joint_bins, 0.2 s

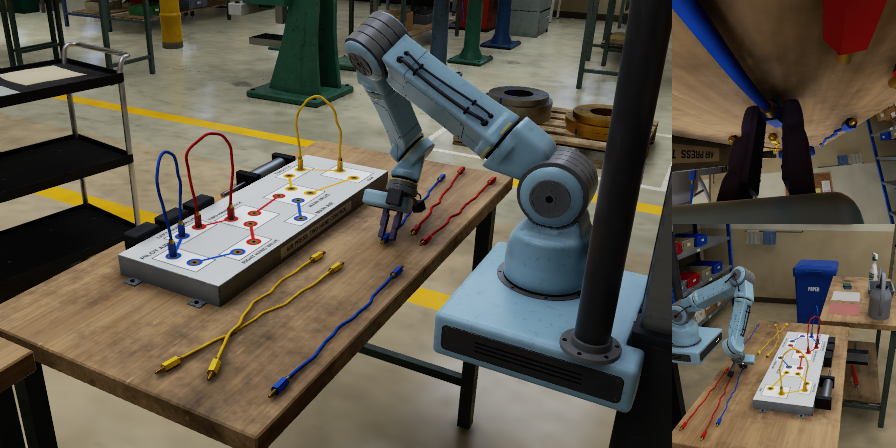R joints -2 57 -43 122 -87 -80 14, 421 -111 19, -3 53 -85, -100 -8 -1, 14. Torso joints 569. Base. Camera -180 1164 685, 46 -79 -42, -86 -50 1

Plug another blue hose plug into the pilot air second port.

123 114 124 142 140 138 106 1 128 128 128 128
